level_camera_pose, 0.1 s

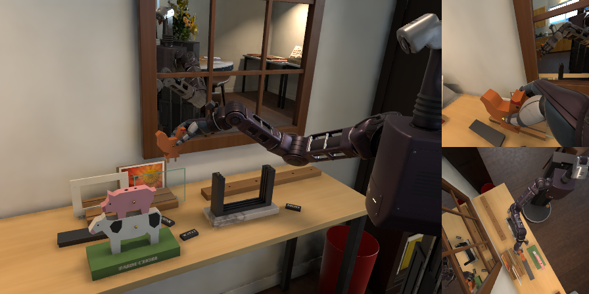R -117 378 990, -67 61 -43, -52 2 85, 18, tips 12 27 106, 20 59 105, 3 58 104, -10 77 102, -23 78 91. Base. Camera 684, 2 37 93, 100 -6 0
R471594497433561457448502585018t500500500i500500500m500500500r500500500l500500500 B500500500

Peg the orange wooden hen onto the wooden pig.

R463592486432561458448502586003t503526490i499488497m500490497
